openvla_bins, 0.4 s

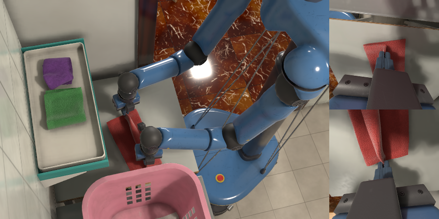R -159 5 1772, -13 45 88, -90 33 -30, 3. L -67 194 1688, -9 44 89, -98 9 -15, 3. Base. Camera 2514, 6 -44 -90

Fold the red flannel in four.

96 150 139 130 137 124 0 95 150 139 133 150 118 0 128 128 128
